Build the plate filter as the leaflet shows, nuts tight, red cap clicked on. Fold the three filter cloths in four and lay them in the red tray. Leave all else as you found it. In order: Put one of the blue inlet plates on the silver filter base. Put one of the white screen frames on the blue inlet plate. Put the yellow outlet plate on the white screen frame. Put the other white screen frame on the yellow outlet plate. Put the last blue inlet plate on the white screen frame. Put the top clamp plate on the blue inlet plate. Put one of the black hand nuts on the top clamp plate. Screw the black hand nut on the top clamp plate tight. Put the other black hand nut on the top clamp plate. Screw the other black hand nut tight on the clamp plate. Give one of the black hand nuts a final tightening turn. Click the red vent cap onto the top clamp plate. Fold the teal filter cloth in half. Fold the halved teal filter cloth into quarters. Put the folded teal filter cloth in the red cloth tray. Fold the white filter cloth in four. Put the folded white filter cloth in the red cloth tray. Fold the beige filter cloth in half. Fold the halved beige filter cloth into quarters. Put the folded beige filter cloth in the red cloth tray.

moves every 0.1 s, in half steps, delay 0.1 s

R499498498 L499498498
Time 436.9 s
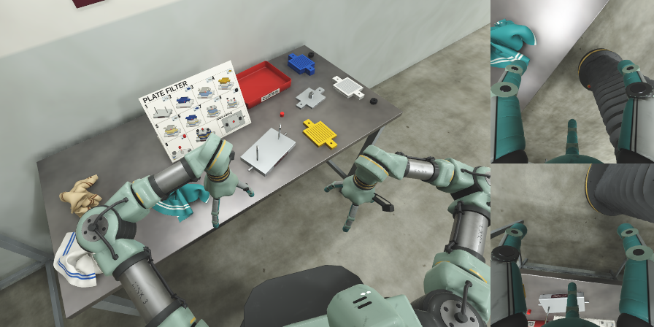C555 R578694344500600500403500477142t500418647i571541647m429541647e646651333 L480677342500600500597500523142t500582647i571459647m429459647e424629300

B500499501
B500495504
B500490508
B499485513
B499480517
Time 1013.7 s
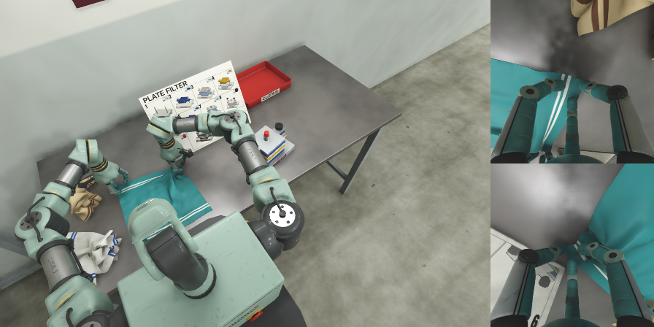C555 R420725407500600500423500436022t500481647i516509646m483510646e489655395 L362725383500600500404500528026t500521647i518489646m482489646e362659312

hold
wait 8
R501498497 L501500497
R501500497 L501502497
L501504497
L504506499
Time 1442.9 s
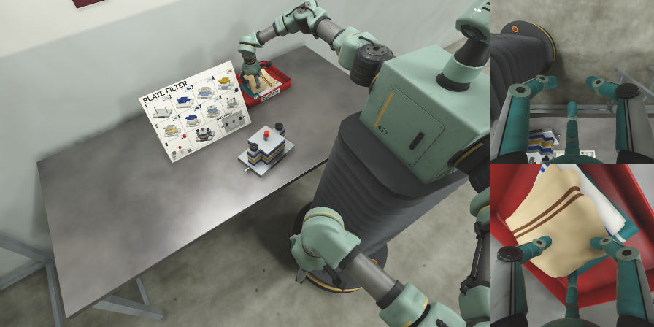C555 R503716535510597523444525421087t500449647i544526647m454526646e559624508 L536685298500600500455500411050t500533647i529483647m471484647e587620248

R503476497496498500500
R503466497491496499500
R503456497487492499500
R504446499485488499500
R504440500483482500500
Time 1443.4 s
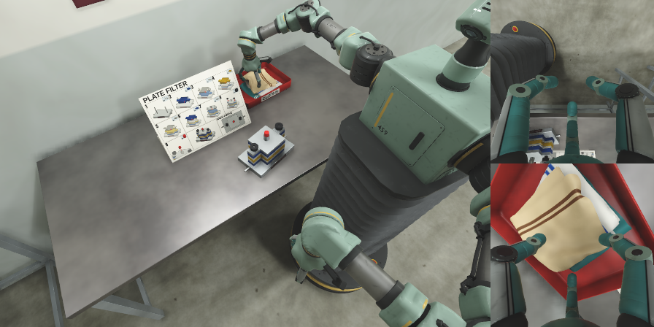C555 R503711534510598519446521418091t500447647i546527647m453527646e560624509 L536685298500600500455500411050t500533647i529483647m471484647e587620248

R509438501482478503500e527500509
R511438502482476503500e525502510
R515442505484478502500
R515450505485480501500
R513460506488484502500
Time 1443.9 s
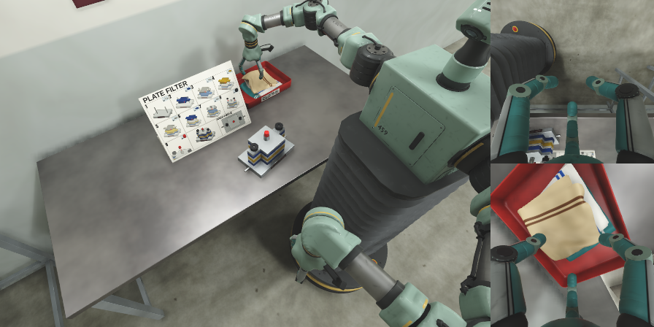C555 R505700535507599508458510410091t500447647i546527647m454527646e566623511 L537685298500600500455500411050t500533647i529483647m471484647e587620248

R510470503492488501500
R507480502494492502500
hold
hold
R504496499500500500500
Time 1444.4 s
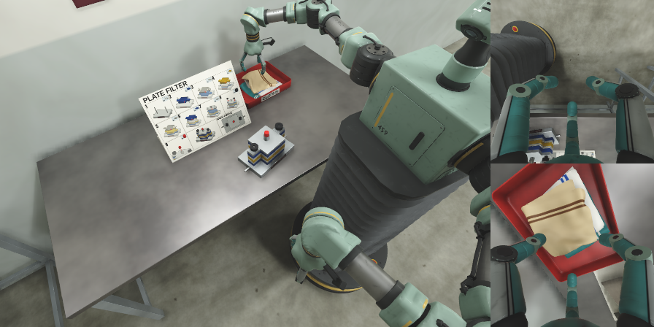C555 R506695535505600504465505407091t500447647i546527647m454527646e569623512 L536685298500600500455500411050t500533647i529483647m471484647e587620248

hold
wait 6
R504506509499502503500
R504518522497506503500
R504538539496510506500
R503552548495512508500
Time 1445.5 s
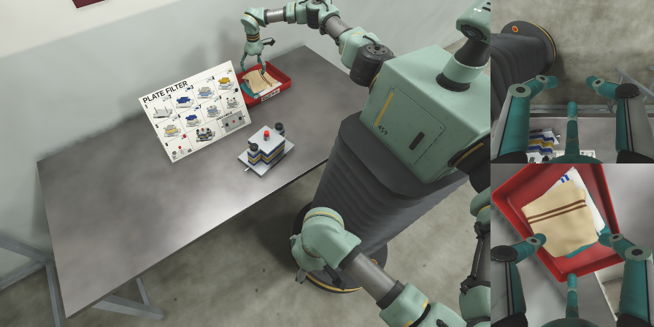C555 R506697537505600503463504407091t500447647i546527647m454526646e568623512 L537685298500600500455500411050t500533647i529483647m471484647e587620248

R503562548495512508500
R502564540497512508500
R502554529
R501542521501506504500
R502524512
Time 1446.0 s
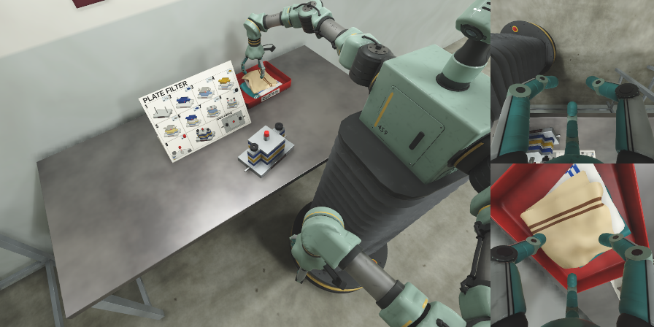C555 R506709545501600499456500410091t500447647i546527647m454526646e561626509 L536685298500600500455500411050t500533647i529483647m471484647e587620248

hold
hold
hold
hold
hold
hold
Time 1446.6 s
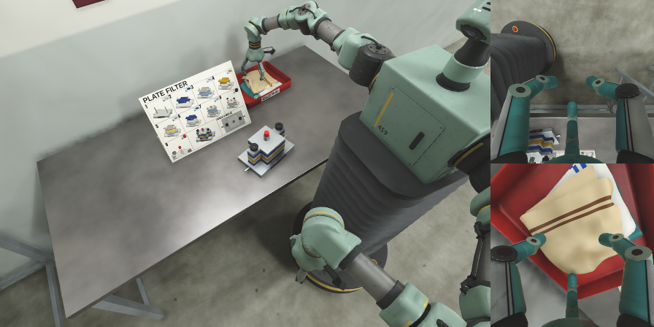C555 R506712546500600500455500411091t500447647i546527647m454526646e559626509 L536685298500600500455500411050t500533647i529483647m471484647e587620248

hold
R505494496
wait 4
R503498497
R503504497
R503508497
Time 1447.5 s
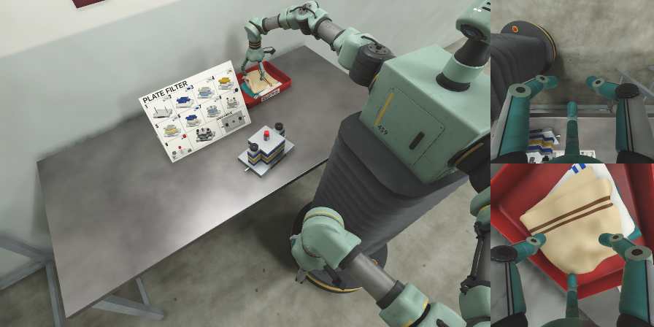C555 R506712546500600500455500411091t500447647i546527647m454526646e560626509 L536685298500600500455500411050t500533647i529483647m471484647e587620248

R504510499
R504510499
R504510499
R504512499
R504512499
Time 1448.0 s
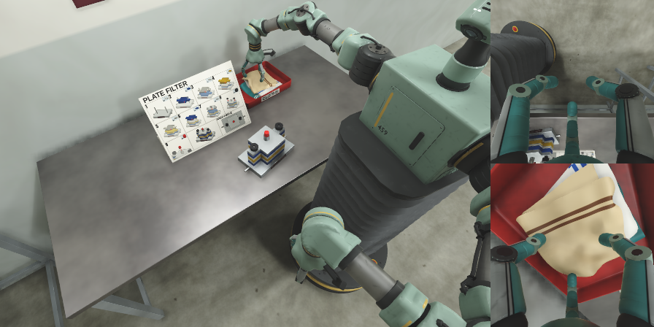C555 R506715546500600500455500411091t500447647i546527647m454526646e558626508 L536685298500600500455500411050t500533647i529483647m471484647e587620248

R504512499
R504510499
R504510499
R503510497
R503508497
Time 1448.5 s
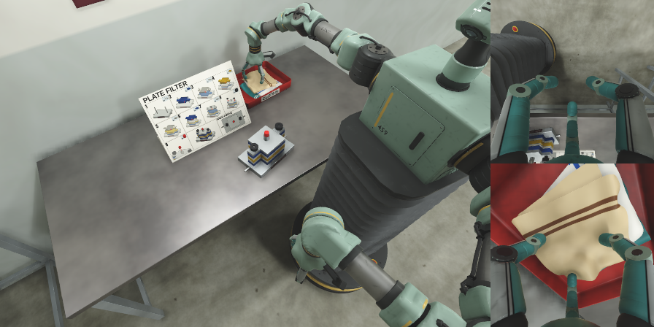C555 R506718546500600500455500411091t500447647i546527647m454526646e555627507 L536685298500600500455500411050t500533647i529483647m471484647e587620248

R503508497
hold
hold
hold
hold
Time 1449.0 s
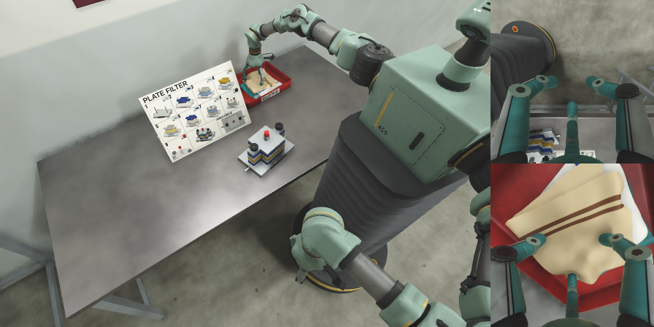C555 R506720546500600500455500411091t500447647i546527647m454526646e553627506 L536685298500600500455500411050t500533647i529483647m471484647e587620248

hold
R504492499
R504488499
R503482497
R505474496
R505466496
R506458498
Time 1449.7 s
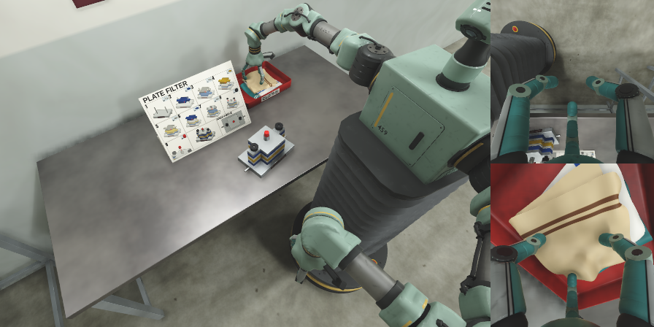C555 R506717546500600500455500411091t500447647i546527647m454526646e556627507 L536685298500600500455500411050t500533647i529483647m471484647e587620248

R505444496500496500500e527484513
R506430493500494500500e536482516
R508416488500484500500
R513410484500474500500
R518412480500468500500
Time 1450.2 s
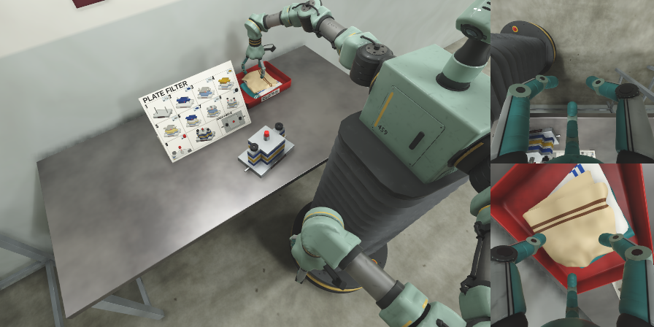C555 R506705545500600500461500408091t500447647i546527647m454526646e564623511 L536685298500600500455500411050t500533647i529483647m471484647e587621248

R521422477500468500500
R521438477500474500500
R517454478500480500500
R513470484
hold
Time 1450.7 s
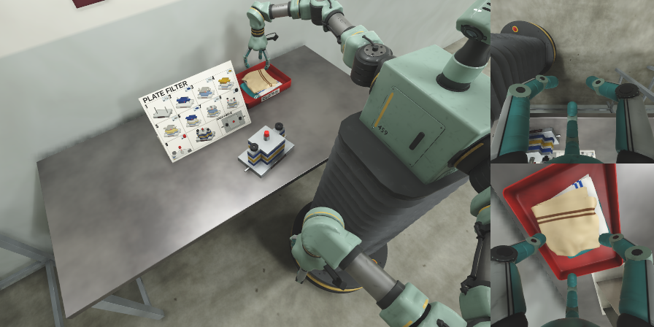C555 R509694541500600500477500403091t500447647i546527647m454526646e572620513 L537685298500600500455500411050t500533647i529483647m471484647e587621248

R505492496498496501500
hold
hold
R504496499500500500500
hold
hold
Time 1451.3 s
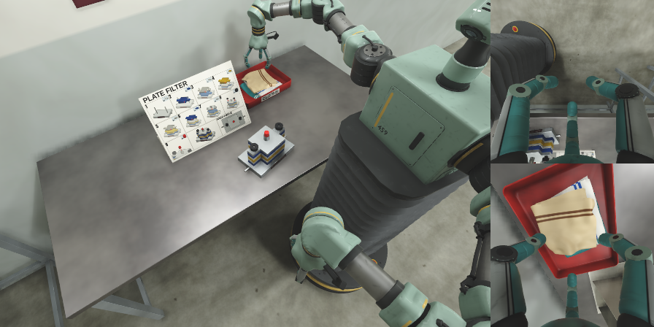C555 R510692541500600500479500402091t500447647i546527647m454526646e574619513 L537685298500600500455500411050t500533647i529483647m471484647e587621248

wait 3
R507486491500496500500
R514476482500492500500
R525458465500486500500
R533446451500480500500
R539434438501476502500e559478508
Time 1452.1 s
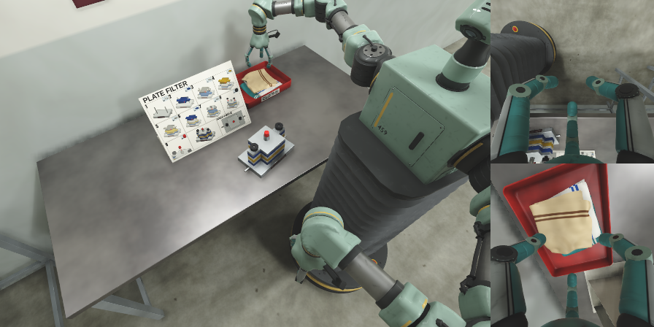C555 R512688537500600500485500401091t500447647i546527647m454526646e579617514 L536685298500600500455500411050t500533647i529483647m471484647e587621248

R541428429500472500500e560478505
R539430421500470500500
R534434414500468500500
R528442410500468500500
R524446405500468500500
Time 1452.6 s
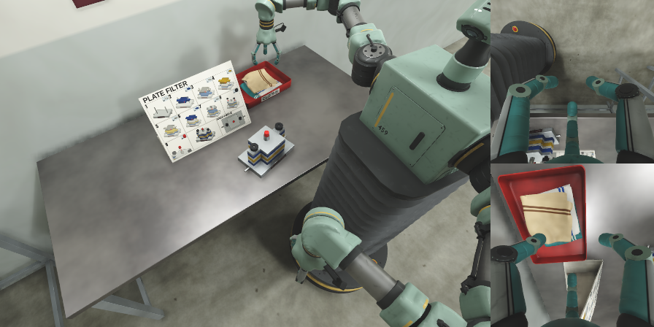C555 R519675522500600501505501400091t500447647i546527647m454526646e590612515 L537685298500600500455500411050t500533647i529483647m471484647e587621248

R520450400498468501500
R517452397497468499500
R513456394497468499500e493488498
R510458391499468498500e485494499
R509460389500468500500e474502499
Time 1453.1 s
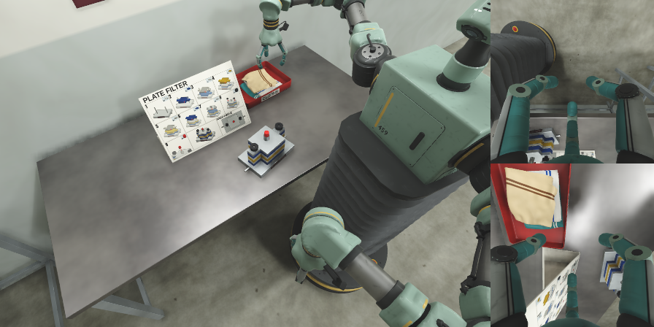C555 R522667502500600500526500404091t500447647i546527647m454526646e591608514 L537685298500600500455500411050t500533647i529483647m471484647e587620248

R507462388500468500500e468500499
R506464386498468501500e456502497
R504468387498468501500
R503470385498470501500
R503472385500470500500
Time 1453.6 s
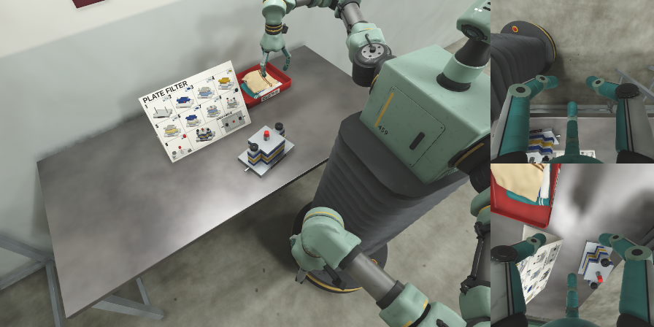C555 R522660480499600500546501411091t500447647i546527647m454526646e584608514 L536685298500600500455500411050t500533647i529483647m471484647e587620248

R502474388500470500500
R502478388499470498500
R501480390497472499500
R499480389497474499500
R499482389498476501500
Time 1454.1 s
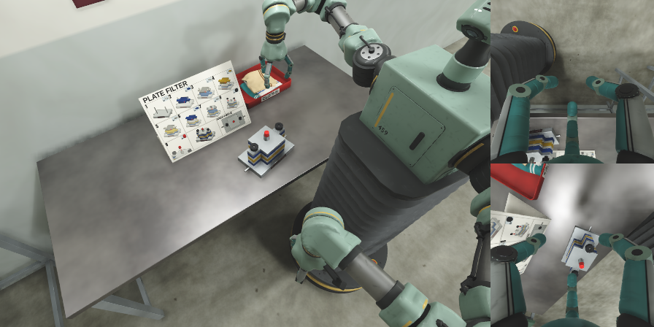C555 R522657461500600500561500421091t500447647i546527647m454526646e571610512 L536685298500600500455500411050t500533647i529483647m471484647e587620248

R496482388500476500500
R493482387500476500500
R492482388500476500500
R491482386500474500500
R491484386500474500500
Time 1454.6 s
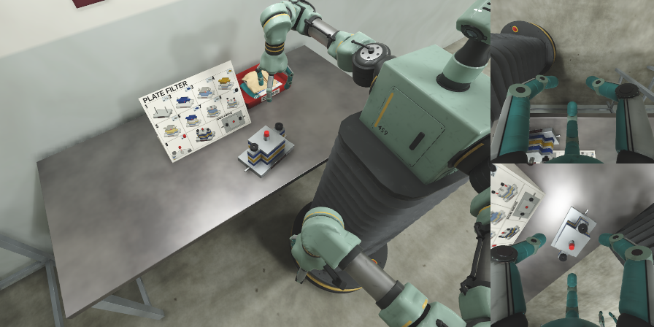C555 R520654439500600500573500432091t500447647i546527647m454526646e545619502 L536685298500600500455500411050t500533647i529483647m471484647e587620248

R489484387500474500500e385502400 Le497502499
R487486387500476500500e401482403 Le497502499
R485486386498476501500e414468404 Le497502499
R485488386498476501500
R483490387498476501500
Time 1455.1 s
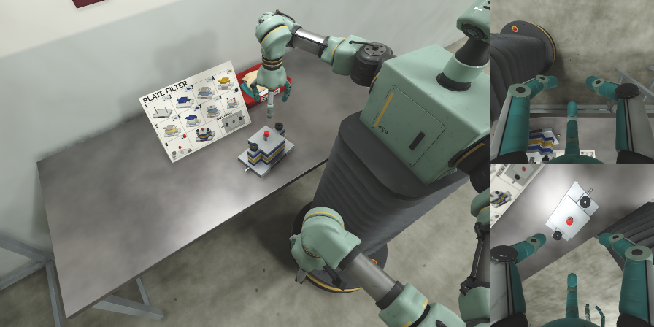C555 R517651417500600500584500445091t500447647i546527647m454526646e523620483 L536685298500600500455500411050t500533647i529483647m471484647e587620248

R481490387500476500500
R480492396500478500500
R483494410500480500500
R488496430498484501500
R493496447
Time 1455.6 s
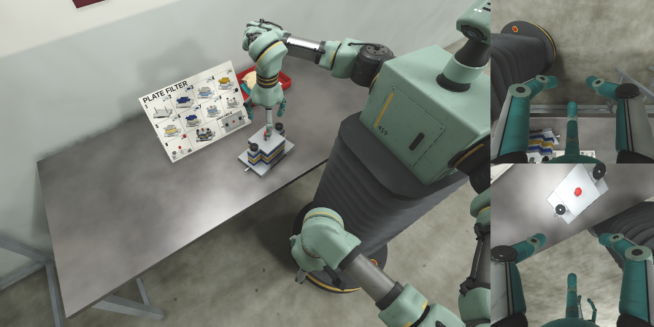C555 R513650395500600500592500460091t500447647i546527647m454526646e509617460 L536685298500600500455500411050t500533647i529483647m471484647e587620248

R497498469498494501500
hold
R502498495
hold
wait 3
R503498501
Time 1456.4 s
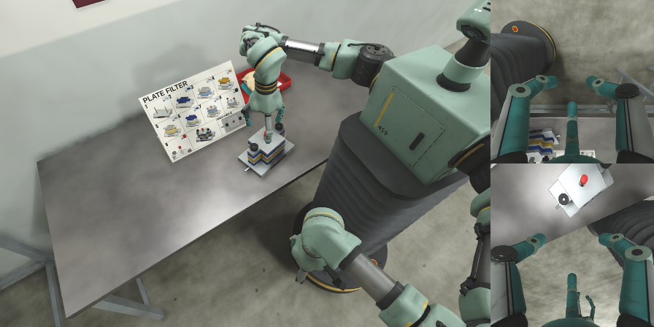C555 R512650391500600500593500462091t500447647i546527647m454526646e507617456 L537685298500600500455500411050t500533647i529483647m471484647e587620248

R501498504
hold
hold
hold
hold
hold
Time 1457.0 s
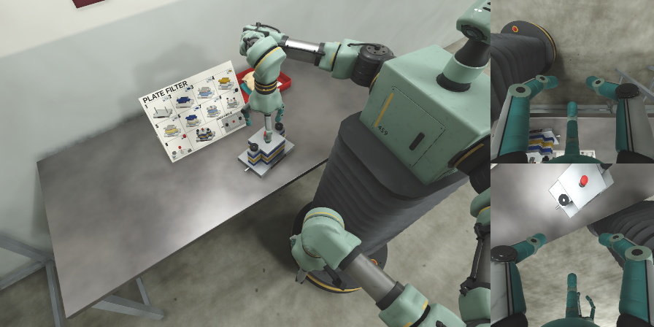C555 R512650392500600500593500462091t500447647i546527647m454526646e507617457 L537685298500600500455500411050t500533647i529483647m471484647e587620248

hold
hold
hold
hold
hold
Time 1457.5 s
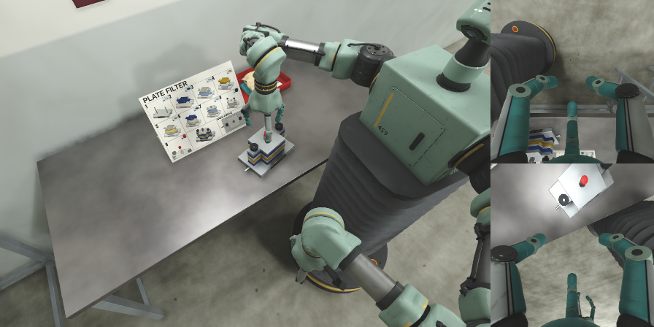C555 R512650392500600500593500462091t500447647i546527647m454526646e507617457 L537685298500600500455500411050t500533647i529483647m471484647e587620248

hold
hold
hold
hold
hold
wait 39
done
